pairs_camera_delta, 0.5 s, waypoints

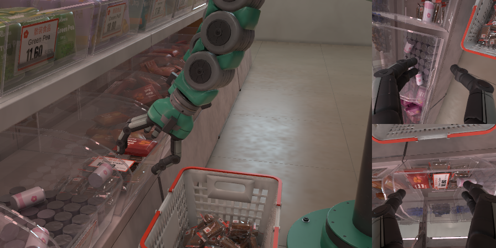R -67 -6 1183, -53 74 41, -25 33 -91, 115, tips 0 -67 145, 12 65 147, -12 65 147. L -95 68 933, -58 70 41, 80 57 17, 65, tips 0 42 145, 12 -40 146, -12 -40 146. Camera 593, 1 -94 -34

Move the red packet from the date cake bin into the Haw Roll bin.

R: position x=-34 y=+22 z=+34 grip=-12 thumb thumb_x=+0 thumb_y=+8 thumb_z=+1 index index_x=+0 index_y=-5 index_z=+1 middle middle_x=+0 middle_y=-5 middle_z=+1 | L: position x=+0 y=+0 z=+0 rotation rx=+0.1 ry=+0.0 rz=+0.0 grip=+1 thumb thumb_x=+0 thumb_y=+0 thumb_z=+0 index index_x=+0 index_y=+0 index_z=+0 middle middle_x=+0 middle_y=+0 middle_z=+0
